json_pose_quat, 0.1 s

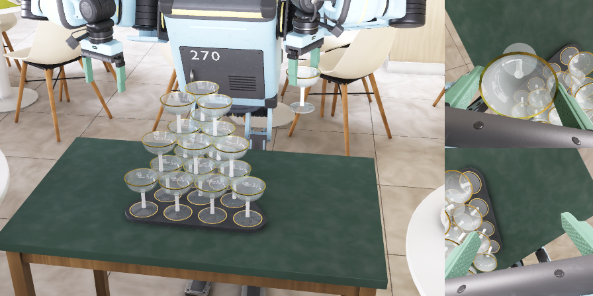R 435 -266 329, 1 0 -100, -43 -90 0, 110. L 378 267 361, -1 1 -100, 87 -50 -1, 91. Base. Camera 1907 310 960, -87 -15 -48, -17 99 -1
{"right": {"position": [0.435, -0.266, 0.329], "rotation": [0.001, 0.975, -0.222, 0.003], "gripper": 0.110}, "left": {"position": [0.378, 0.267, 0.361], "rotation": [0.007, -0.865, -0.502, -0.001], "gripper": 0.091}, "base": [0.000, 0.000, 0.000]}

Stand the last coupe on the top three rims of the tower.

{"right": {"position": [0.426, -0.291, 0.321], "rotation": [0.001, 0.985, -0.175, 0.003]}, "left": {"position": [0.393, 0.223, 0.390], "rotation": [0.005, -0.865, -0.502, -0.001], "gripper": 0.085}}
